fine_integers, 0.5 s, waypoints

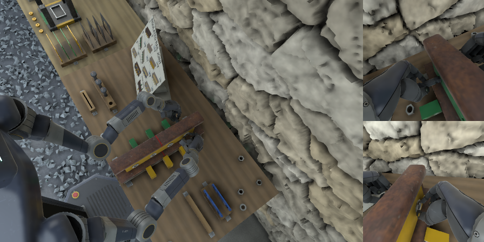R 656 -37 89, -1 71 -71, 100 0 -1, 10, tips 15 29 124, 15 65 125, 6 44 74, -10 40 66, -22 39 60. L 654 79 90, 0 -34 -94, -100 0 0, 2, tips 15 -36 124, 16 -61 126, 6 -45 63, -10 -43 56, -22 -42 50. Base. Camera 321 -341 1286, 27 30 -91, 83 -55 7
65563,-3739,8855,-17608,-17584,-7193,1040,1496,2887,12434,1511,6484,12538,613,4370,7426,-998,4040,6608,-2171,3930,5963,65388,7898,9025,20322,-20348,3526,189,1499,-3625,12365,1574,-6148,12556,645,-4480,6311,-1027,-4264,5594,-2198,-4209,5048,0,0,0

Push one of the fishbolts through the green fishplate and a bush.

65519,-3653,8887,-17589,-17620,-7158,1055,1604,2960,12434,1534,6504,12553,621,4363,7331,-1016,4018,6554,-2149,3932,5971,65369,4703,9004,20184,-20217,3768,0,2095,-7426,10265,2449,-1843,9949,641,-4486,6308,-1041,-4290,5591,-2127,-4119,5098,18,15,0
